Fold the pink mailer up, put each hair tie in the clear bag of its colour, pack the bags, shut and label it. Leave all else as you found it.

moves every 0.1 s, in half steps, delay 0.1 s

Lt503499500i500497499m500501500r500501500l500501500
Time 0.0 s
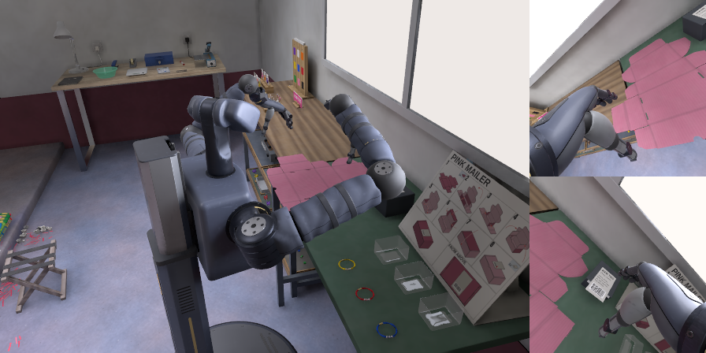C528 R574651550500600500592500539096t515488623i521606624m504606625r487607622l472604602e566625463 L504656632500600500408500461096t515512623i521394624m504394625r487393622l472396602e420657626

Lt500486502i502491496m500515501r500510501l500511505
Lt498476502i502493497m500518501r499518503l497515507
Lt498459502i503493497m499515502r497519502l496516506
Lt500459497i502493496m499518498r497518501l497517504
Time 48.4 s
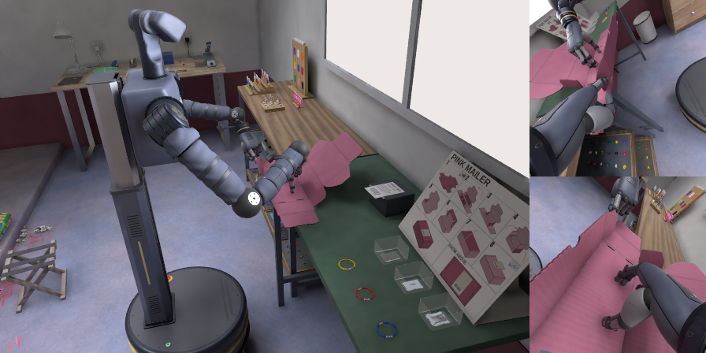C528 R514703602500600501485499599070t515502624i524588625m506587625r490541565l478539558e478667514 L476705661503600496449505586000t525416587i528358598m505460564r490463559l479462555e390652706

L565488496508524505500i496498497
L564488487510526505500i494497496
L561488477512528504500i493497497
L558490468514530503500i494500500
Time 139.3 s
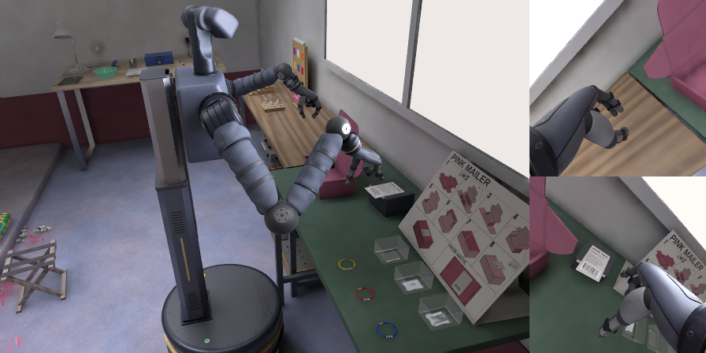C528 R575665539499600499597501523071t515488623i515606624m506543574r490540566l479539560e506662485 L541660681500600500400500494029t515476624i523431625m507431625r490460566l478461559e449638716

R494496494 L497496495
hold
hold
hold
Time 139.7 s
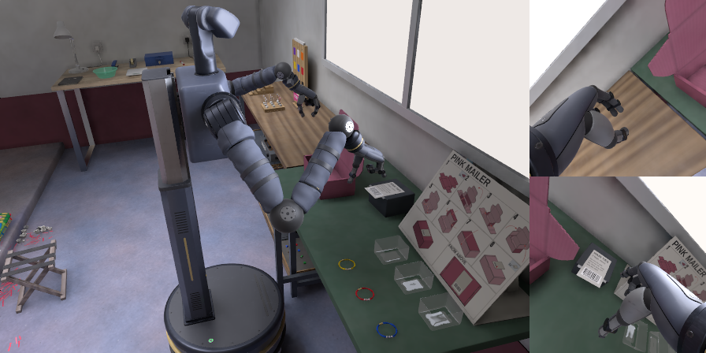C528 R574664539500600500597500524071t515488623i515606624m506543574r490540566l479539560e507662485 L540659680500600500400500494029t515476624i523431625m507431625r490460566l478461559e450638716

hold
hold
hold
R485508455t499506501i500496501
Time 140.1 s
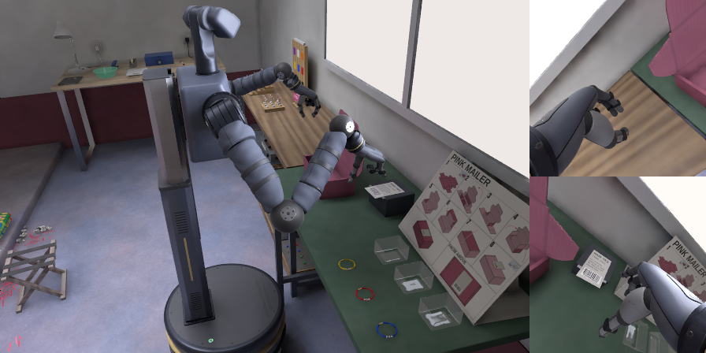C528 R575665539500600500597500524071t515488623i515606624m506543574r490540566l479539560e507662485 L540659680500600500400500494029t515476624i523431625m507431625r490460566l478461559e450638716

R472518414t499513502i500489502
R466522397t500514501i500489501
R466522397t500511501i500486496
R468522400i500489491e407498462
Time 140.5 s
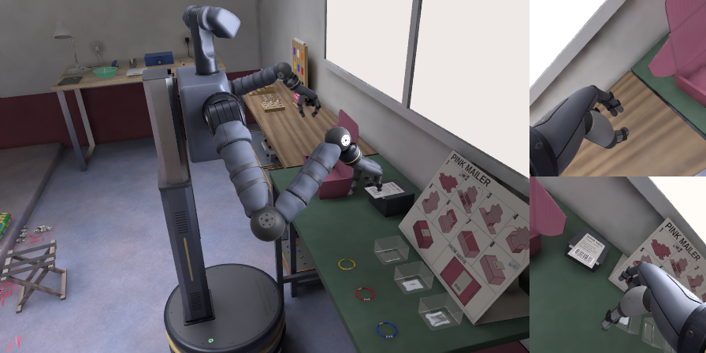C528 R568669519500600500597500524051t515501626i515592625m506543574r490540566l479539560e488659471 L540659680500600500400500494029t515476624i523431625m507431625r490460566l478461559e450638716

R469522402i501486483
R468522400500502500500t500499497i501489486
R467522398t500503494i501490492
R467522398t500508487i501490498
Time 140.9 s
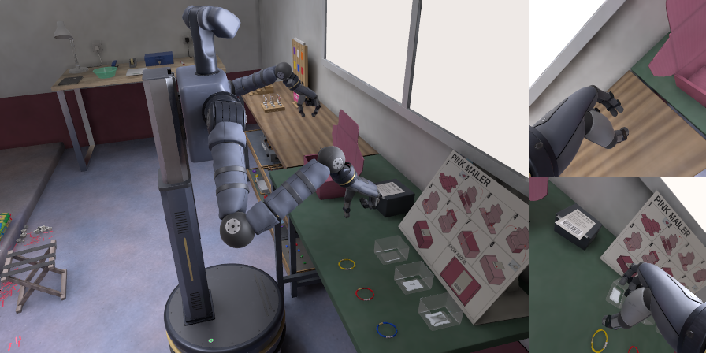C528 R560674497500600501597500523040t515505624i516576608m506543574r490540566l479539560e469660468 L540659681500600500400500494029t515476624i523431625m507431625r490460566l478461559e450638716

R468522400t501511483i501495499
R470520399t501511487i501495500
R468522400t501510493i500496500
R468522400t501510497i500496500
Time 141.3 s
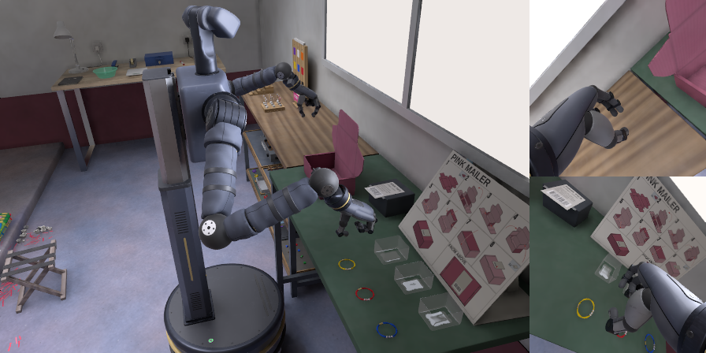C528 R552679473500600501597500523020t516520607i517567608m506543574r490540566l479539560e457661469 L540659681500600500400500494029t515476624i523431625m507431625r490460566l478461559e450638716

R471524401t501506499i500499499
R480534409498502501500t500504498i501494497m500500499r500500499l500500499
R493548422t500498500i500499500m500501500r499500500l501500500
R515566440t500502500m500500501r500500501
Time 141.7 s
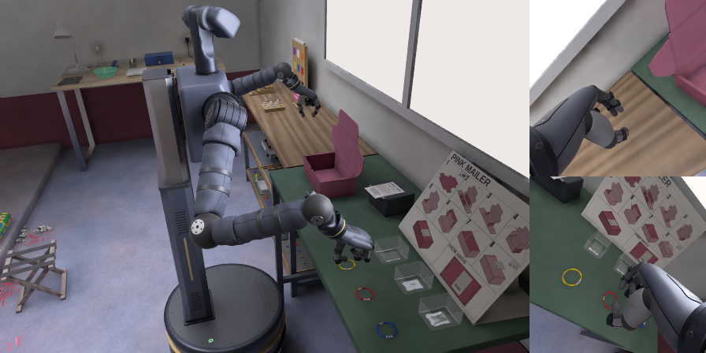C528 R548686456500600501598500522014t517525605i518564606m506543573r490540565l479539559e453661470 L540659680500600500400500494029t515476624i523431625m507431625r490460566l478461559e450638716

R529574455t501503501m500500501r500500501
R522550475
Rt500506498i501494497m500500499r500500499l500500499
Rt500501500i500500501m500501500l499500500
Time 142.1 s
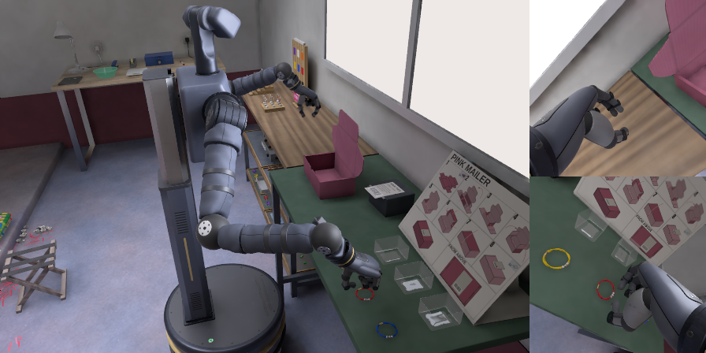C528 R552697449500600500598500522011t517528606i518565607m506543574r490540566l479539560e457661470 L540659680500600500400500494029t515476624i523431625m507431625r490460566l478461559e450638716

Ri500501500
R500500500i499503501m500500501
Rr500500501l501500500
R499520503
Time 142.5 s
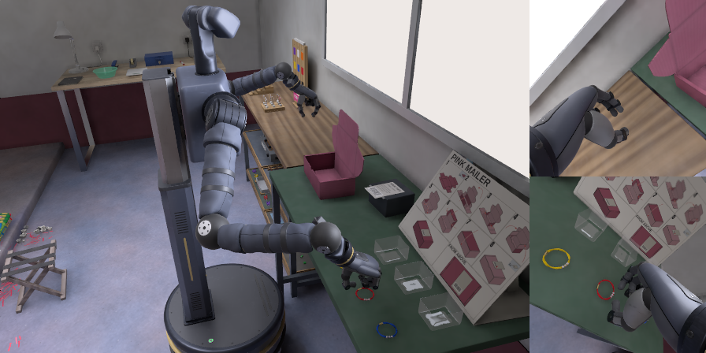C528 R552697449500600500598500522011t517528606i517566607m506543575r490540566l479539560e457662470 L540659680500600500400500494029t515476624i523431625m507431625r490460566l478461559e450638716

R495550508
R496564509
R499552505
R498530501
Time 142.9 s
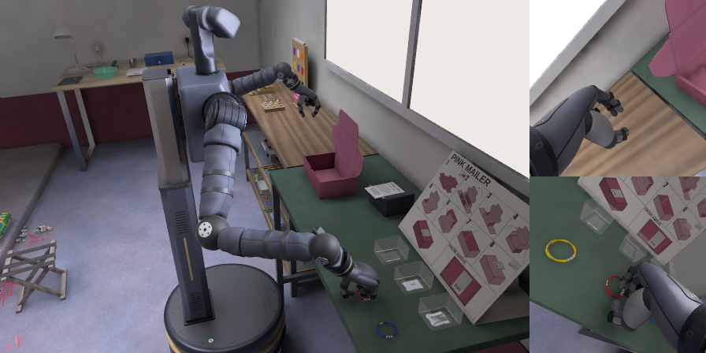C528 R552708451500600500598500522011t517528606i518565607m506543575r490540566l479539560e457665473 L540659680500600500400500494029t515476624i523431625m507431625r490460566l478461559e450638716

R500510500
hold
Ri500500501
hold
Rt500505500i500496501
hold
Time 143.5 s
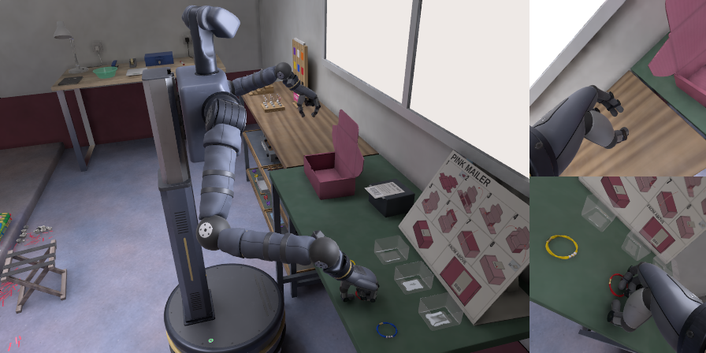C528 R552708451500600500598500522010t517529606i518565607m506543575r490540566l479539560e457665473 L540659681500600500400500494029t515476624i523431625m507431625r490460566l478461559e450638716

Ri500496501
R497508499i500496500
Rt500501500i500496500
Rt500501501i500496501
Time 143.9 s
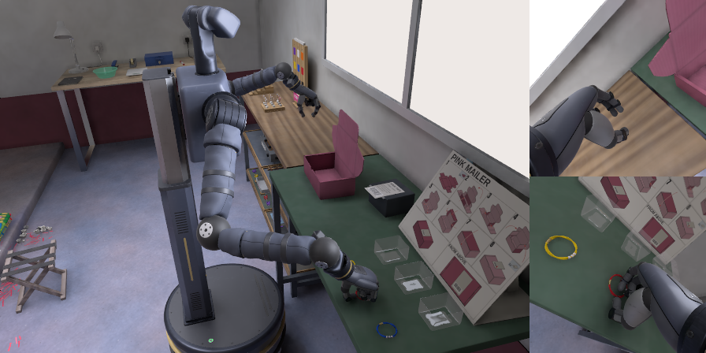C528 R552709451501600500598499522003t517533606i518561607m506543574r490540566l479539560e457665474 L540659681500600500400500494029t515476624i523431625m507431625r490460566l478461559e450638716

Rt500502501i500496501
Rt500503500i500496501
Rt500503500i500496501
Rt500503500i500496501
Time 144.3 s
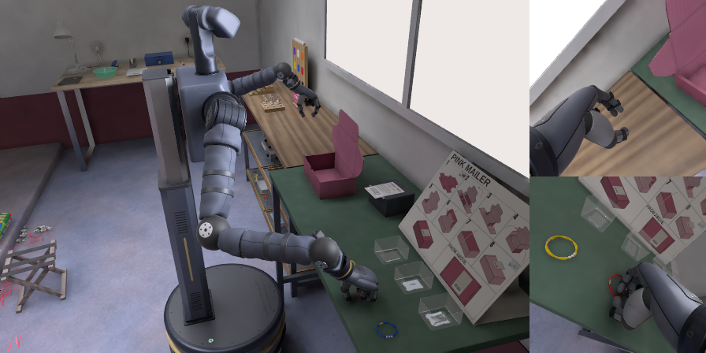C528 R552708451501600500598499522000t517536606i519557607m506543574r490540566l479539560e457665474 L540659681500600500400500494029t515476624i523431625m507431625r490460566l478461559e450638716

Ri500496500
Rt500502500i500495500
Rt500502500
Rt500504500i500496500
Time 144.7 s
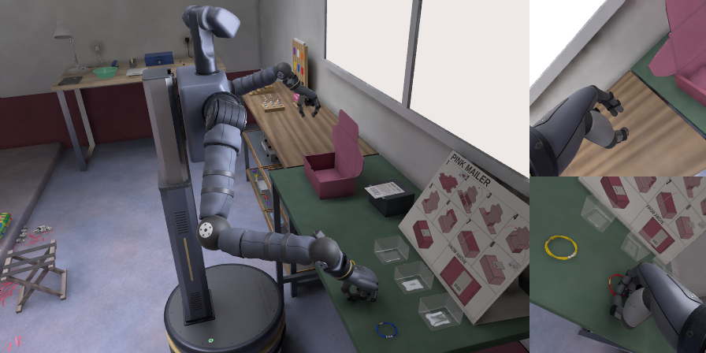C528 R552708451501600500598499522000t517539607i519553608m506543574r490540566l479539560e457665474 L540659681500600500400500494029t515476624i523431625m507431625r490460566l478461559e450638716

Ri500496500
Rt500504500
Rt500500499i500499500
Rt501503498i501497499m500500499r500500499l500500499
Rt501505497i501496498m500500497r500500497l500500497
hold
R496504500m500500497r500500497
R496496500m500500497r500500497l501501498
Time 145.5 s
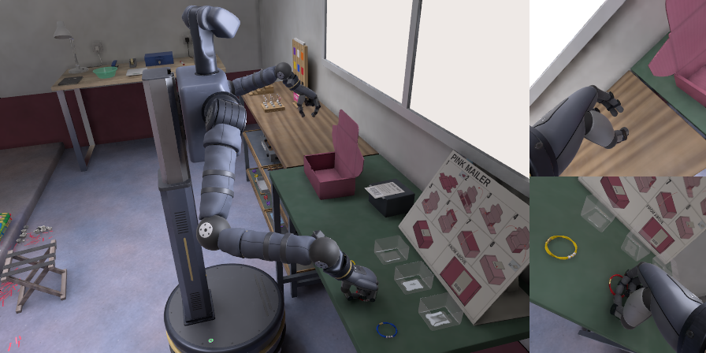C528 R552708451500600500598500522000t518539607i519552608m506543571r490540563l479539557e457665473 L540659681500600500400500494029t515476624i523431625m507431625r490460566l478461559e450638716

R499482503m500500497r500500497l501501498
R505464504m500500497r500500497l500501498
R508448509m500500497r500500497l500500498
R510434517m500500497r500501498l500500498
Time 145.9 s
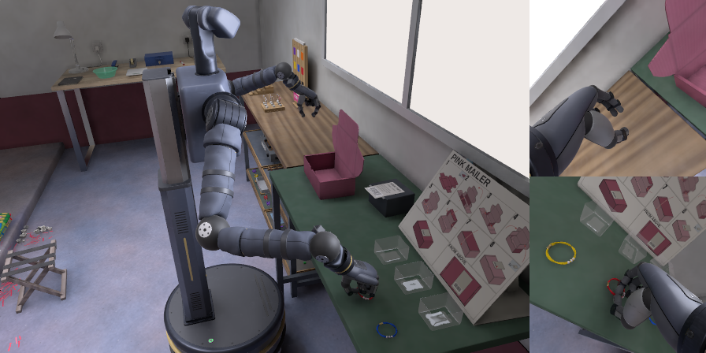C528 R553701452500600500598500522000t518539607i519552608m506543568r490540560l479540554e457663472 L540659680500600500400500494029t515476624i523431625m507431625r490460566l478461559e450638716

R519432528r500501498l500501498
R527440542m500501498
R537454557r499501499
R546466573r499501499
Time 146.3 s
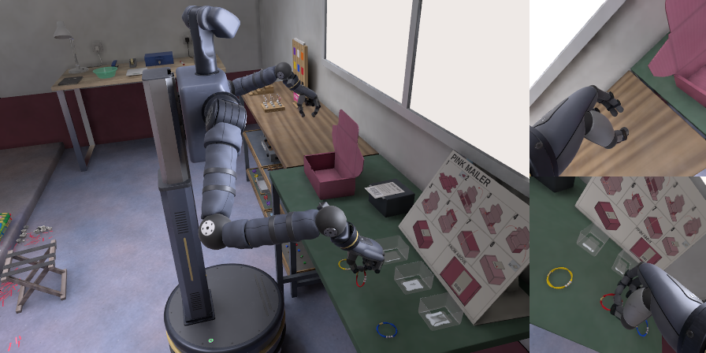C528 R558689461500600500598500522000t518539607i519552608m506544565r490541558l478541553e461661469 L540659680500600500400500494029t515476624i523431625m507431625r490460566l478461559e450638716

R552476583
R554478586r500501499e553504503
R552480587
R554480589
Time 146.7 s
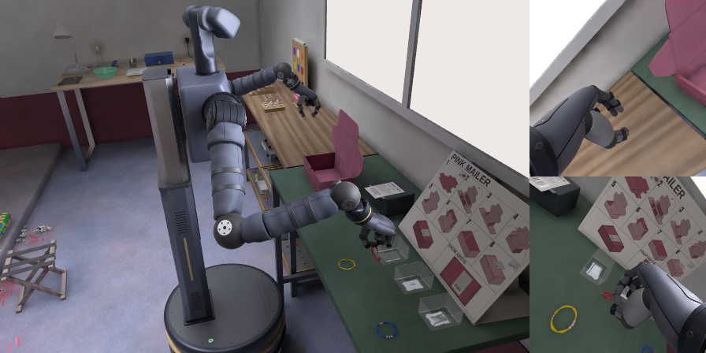C528 R570684479500600500598501522000t518539607i519552608m506544565r490542557l478541552e473661469 L540659680500600500400500494029t515476624i523431625m507431625r490460566l478461559e450639716

R541484569
R519492531
hold
hold
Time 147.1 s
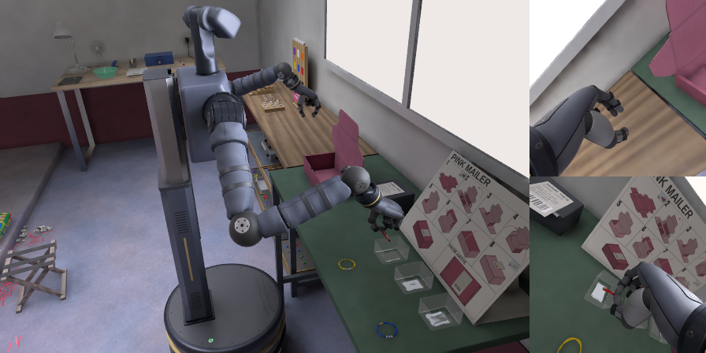C528 R576682488500600500598501522000t518539607i519552608m506544565r490542557l478541552e479660469 L540659681500600500400500494029t515476624i523431625m507431625r490460566l478461559e450639716

hold
hold
R501500502
hold
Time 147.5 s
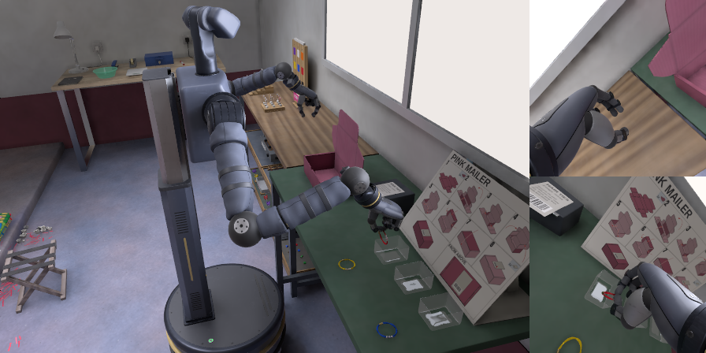C528 R576682488500600500598500522000t518539607i519552608m506544565r490542557l478541552e479660469 L540659681500600500400500494029t515476624i523431625m507431625r490460566l478461559e450639716

hold
R523510507
R544522515
R539532514
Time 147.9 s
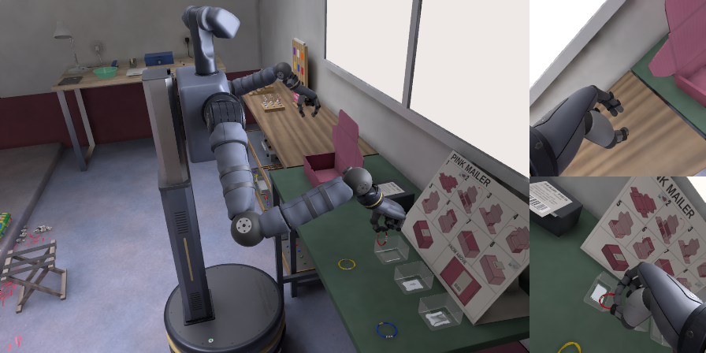C528 R581684489500600500598500522000t518539607i519552608m506544565r490542557l478541552e483660470 L540659680500600500400500494029t515476624i523431625m507431625r490460566l478461559e450639716

R520538507
R505542501
R500542500
R498544501
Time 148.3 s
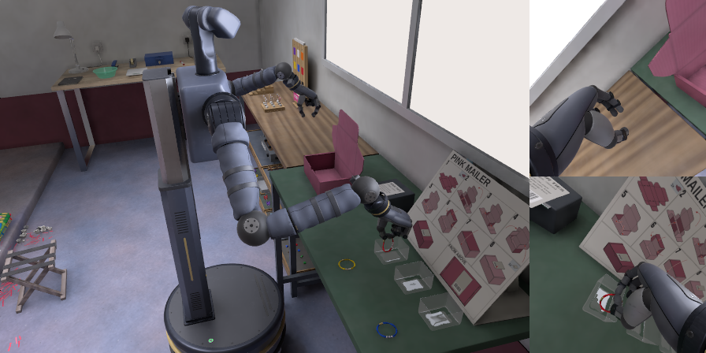C528 R583693490500600500598500522000t518539607i519552608m506544565r490542557l478541552e484663473 L540659680500600500400500494029t515476624i523431625m507431625r490460566l478461559e450639716

R500542500
R500526500
R500508500
hold
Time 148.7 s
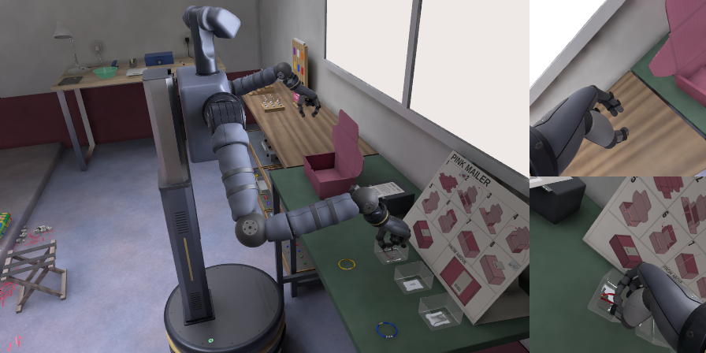C528 R583699490500600500598500522000t518539607i519552608m506544565r490542557l478541552e483665474 L540659680500600500400500494029t515476624i523431625m507431625r490460566l478461559e450639716

R500500500
hold
Rt500501498i500500499m500500502r500500502l501499501
Rt500495500i499508500m500500506r500499504l500500502
Rt500490500i498513500m500498508r500498507l500499504
Rt500489501m500499506l500499503
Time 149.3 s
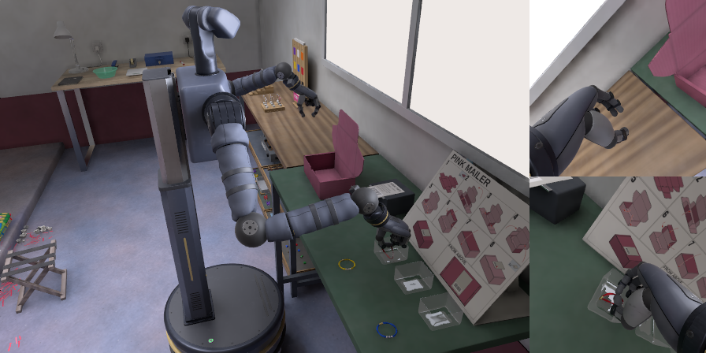C528 R583699490500600500598500522001t518535606i519559608m506544570r490541561l478541554e483665474 L540659680500600500400500494029t515476624i523431625m507431625r490460566l478461559e450639716

Rt500493501m500499504r500499505l500499502
Rt500498500m500501502r500500502l500500502
Rr500500502
R500494500t500500499
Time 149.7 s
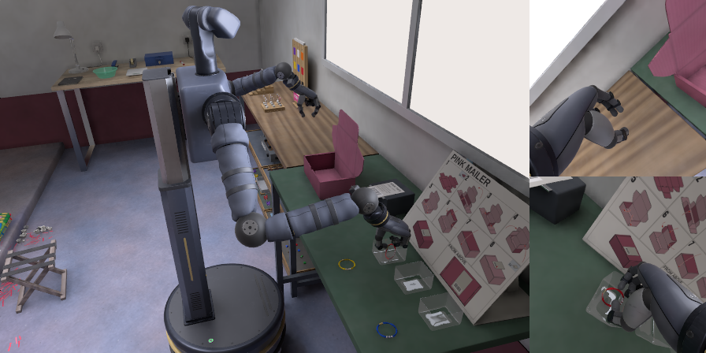C528 R583699490500600500598500522010t518529607i517565608m506543574r490540566l478540558e483665474 L540659680500600500400500494029t515476624i523431625m507431625r490460566l478461559e450639716

R499464498l501500501
R499436494
R492440475
R484464454l500499501
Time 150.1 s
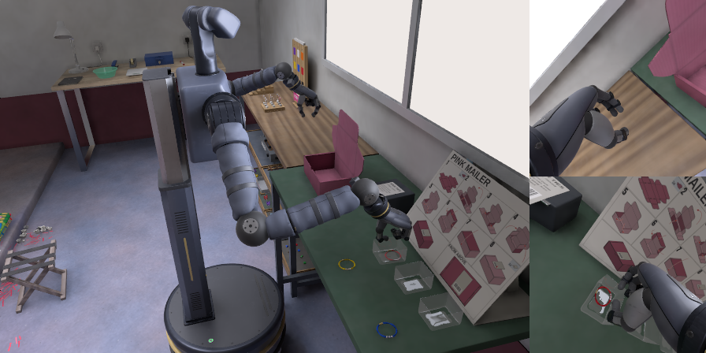C528 R583689488500600500598500522011t518529606i517565608m506544574r490540566l479540558e483661471 L540659681500600500400500494029t515476624i523431625m507431625r490460566l478461559e450639716

R476490428
R472508410
R469514402
R466514401
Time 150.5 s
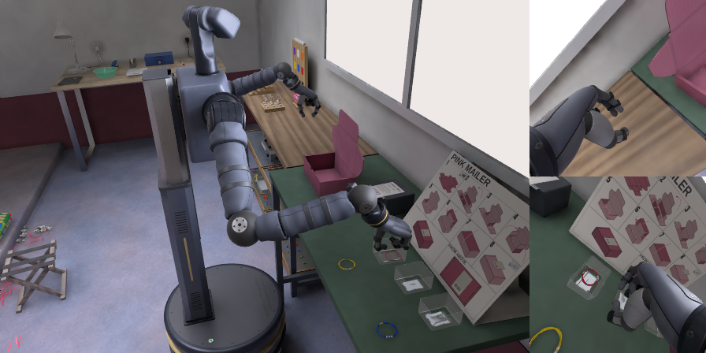C528 R576689470500600500598500522011t518529606i517565608m506544574r490540566l478539559e476658467 L540659680500600500400500494029t515476624i523431625m507431625r490460566l478461559e450639716

R467516403
R469516402
R469516402
R467516403
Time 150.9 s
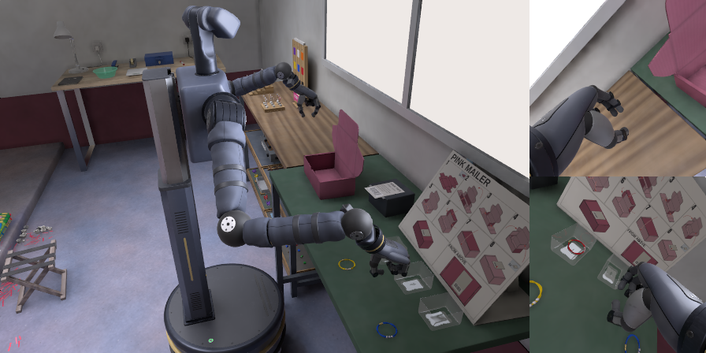C528 R568693446500600500598500522011t518529606i517565608m506544574r490540566l478539559e472656465 L540659680500600500400500494029t515476624i523431625m507431625r490460566l478461559e450639716

R467516403
R467514403
R469514402
R472514410
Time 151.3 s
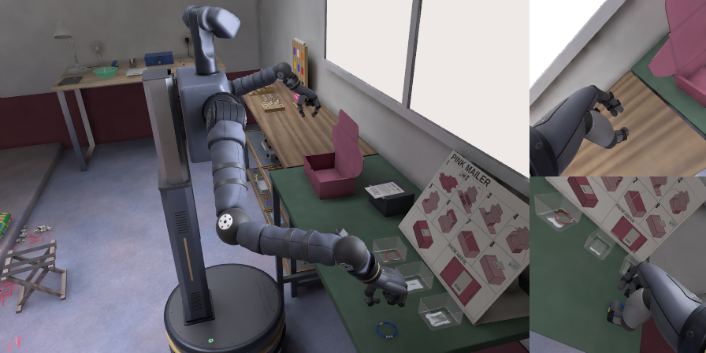C528 R561695427500600500598500522011t518529606i517565608m506544574r490540566l478539559e473652462 L540659680500600500400500494029t515476624i523431625m507431625r490460566l478461559e450639716

R483508445
R494502483
hold
hold
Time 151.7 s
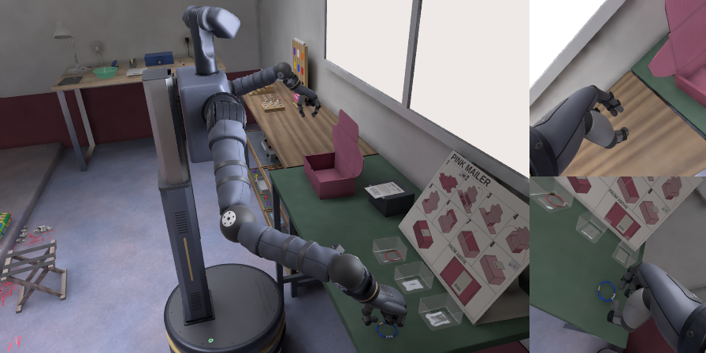C528 R559696420500600500598500522011t518529606i517565608m506544574r490540566l478539559e475650461 L540659680500600500400500494029t515476624i523431625m507431625r490460566l478461559e450639716

R498536501
R496568500
R498564501
R500540500
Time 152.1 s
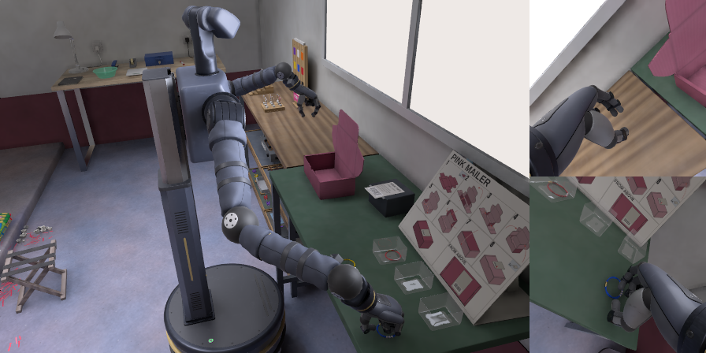C528 R559707420500600500598500522011t518529606i517565608m506544574r490540566l478539559e477653463 L540659680500600500400500494029t515476624i523431625m507431625r490460566l478461559e450639716

R498520501
hold
hold
Ri500501501
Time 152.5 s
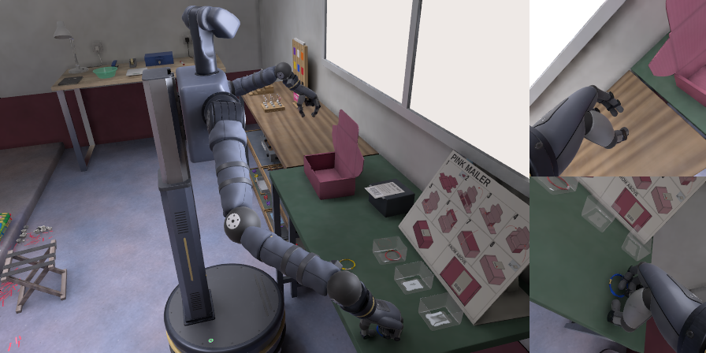C528 R559709420500600500598500522011t518528606i518565607m506544574r490540566l478539559e478653464 L540659681500600500400500494029t515476624i523431625m507431625r490460566l478461559e450639716

Rt500504500i500497501
Ri500496501
hold
Rt500503501i500496501
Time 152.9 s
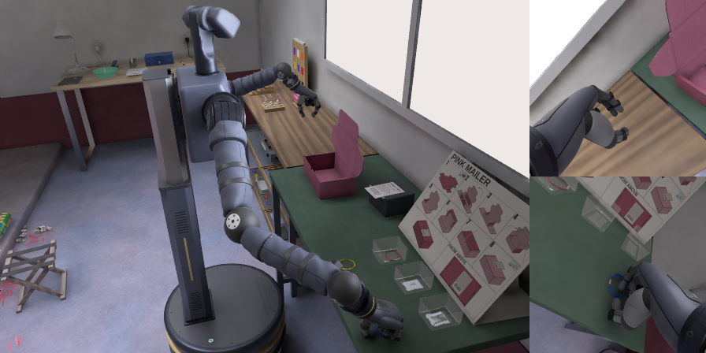C528 R559708420500600500598500522006t518532606i518562607m506544574r490540566l478539559e478653464 L540659681500600500400500494029t515476624i523431625m507431625r490460566l478461559e450639716

Ri501496501
Rt500502500
Rt500502500i501495501
Rt500503500
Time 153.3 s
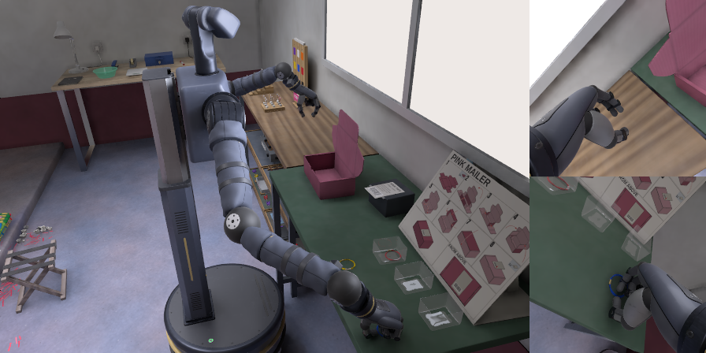C528 R559708420501600500598499522001t518535606i519558608m506544574r490540566l478539559e478653464 L540659681500600500400500494029t515476624i523431625m507431625r490460566l478461559e450639716

Ri500496500
R497508499t500503500i500495500
hold
Rt500503500i500496501
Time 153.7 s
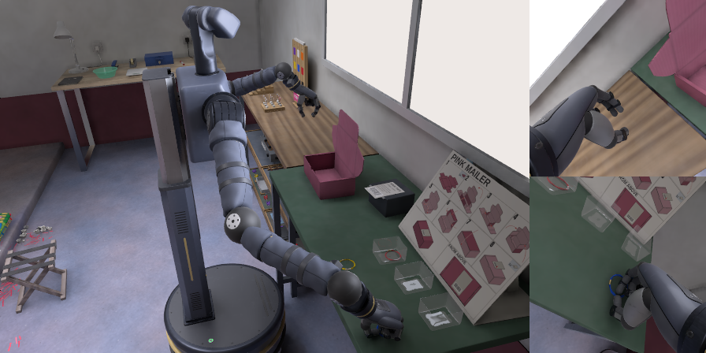C528 R559708420500600500598500522000t518537606i519553607m506544574r490540566l478539559e478653464 L540659681500600500400500494029t515476624i523431625m507431625r490460566l478461559e450639716

Ri500496500
Rt500503500
Rt500504500i501496500
Rt500505499i501496499
Rt500502498i500498499r500500499
Rt500505497i500495497m500500497r500500497l501500498
R497508499
R497500499m500500497r500500497l501500497
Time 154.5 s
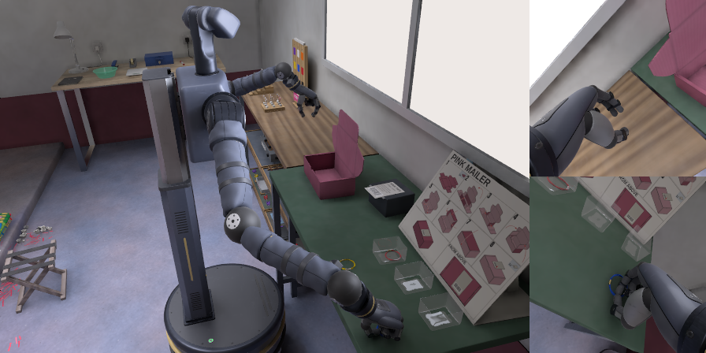C528 R559708420500600500598500522000t518538607i519552607m506544573r490540565l479539558e478653464 L540659681500600500400500494029t515476624i523431625m507431625r490460566l478461559e450639716

R498490501m500500497r500500497
R502474503m500500497r500500497l500500498
R506456506m500500497r500500497l500500498
R510440513m500500497r500500497l500501498
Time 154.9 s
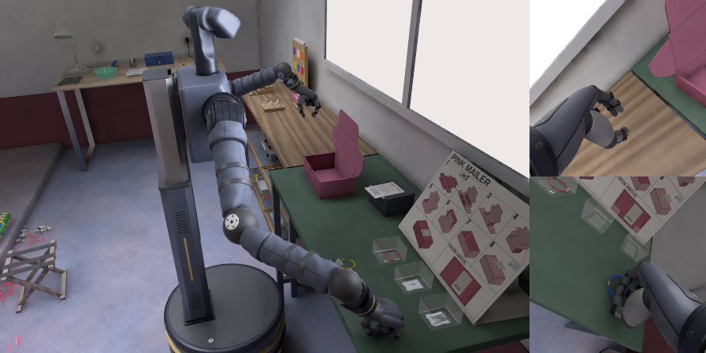C528 R559705421500600500598500522000t518538607i519552608m507544569r490540561l479539555e476652463 L540659680500600500400500494029t515476624i523431625m507431625r490460566l478461559e450639716

R515432521m500500497r500501498l500501498
R522436533m500500497r500501498
R531444547m500501498l500501499
R540460562r500501499l500501499
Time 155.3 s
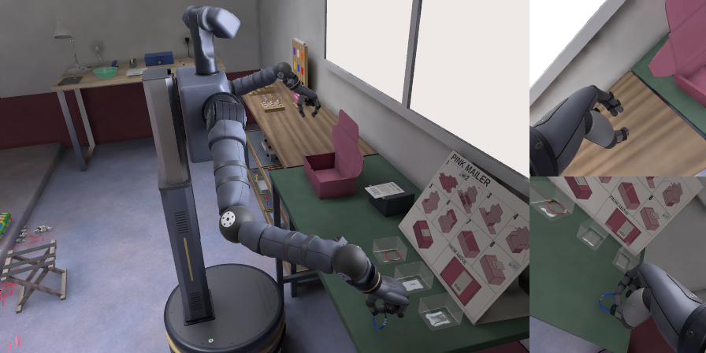C528 R563691426500600500598500522000t518538607i519552608m507544565r490540559l479540553e475650461 L540659680500600500400500494029t515476624i523431625m507431625r490460566l478461559e450639716

R548472576
R552478583r500501499
R554478586r499501499
R554480586
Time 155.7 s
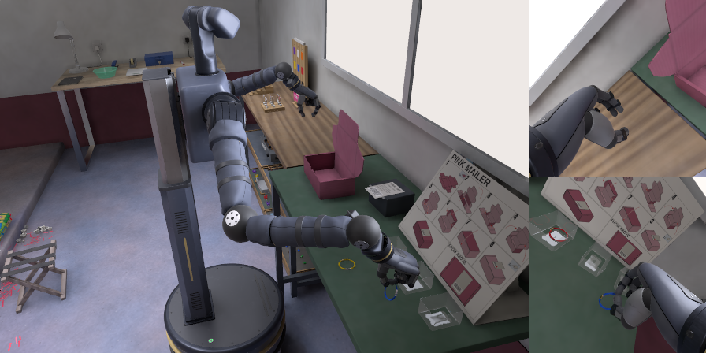C528 R574685443500600499598501522000t518538607i519552608m507545565r490541558l478541552e479650462 L540659680500600500400500494029t515476624i523431625m507431625r490460566l478461559e450639716

R550482580
R532488549
R510496517
hold
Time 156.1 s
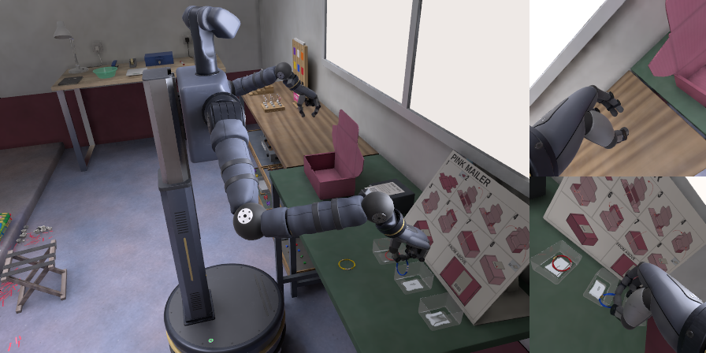C528 R583682456499600499598501522000t518538607i519552608m507545565r490542557l478541552e484650463 L540659681500600500400500494029t515476624i523431625m507431625r490460566l478461559e450639716

hold
R499500498
hold
hold
